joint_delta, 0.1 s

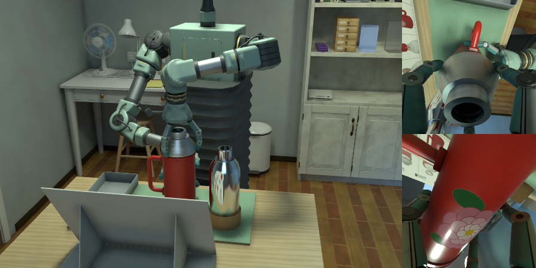R joints 36 16 -88 98 -39 -66 24, 515 93 124, 88 47 0, -47 88 -1, 106, tips 0 -80 145, 35 36 146, -38 36 149. L joints 100 20 -105 89 -108 94 -93, 531 76 233, 0 0 -100, -66 -75 1, 103, tips 0 58 147, 53 -29 147, -53 -30 147. Torso joints 440. Base. Camera 1710 600 778, -87 -33 -36, -35 94 -1

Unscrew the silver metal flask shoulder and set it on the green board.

R495494505499505489494485t502548504i473463487m520467494 L483502528496470530867485t500468495i451526486m549527486 B500500500
